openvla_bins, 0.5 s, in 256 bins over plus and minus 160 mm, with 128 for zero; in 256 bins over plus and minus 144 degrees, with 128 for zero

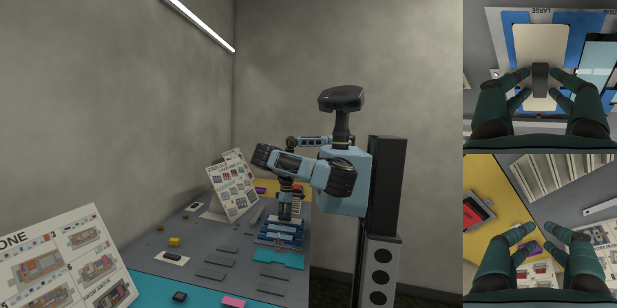R 326 138 1560, -15 95 26, -69 9 -71, 12, tips 19 -14 131, 19 14 131, -19 14 131, -19 -14 131. L 264 311 1242, -2 99 14, -31 13 -94, 29, tips 19 23 130, 19 -23 130, -19 -22 130, -19 23 130. Base. Camera 521, 2 -99 -15

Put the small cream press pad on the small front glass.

128 128 128 128 128 128 26 128 128 128 128 128 128 128 128 128 128 128 128 121 89 117 128 128 128 70 128 129 128 128 128 129 128 127 129 128 128 129 128 128 128
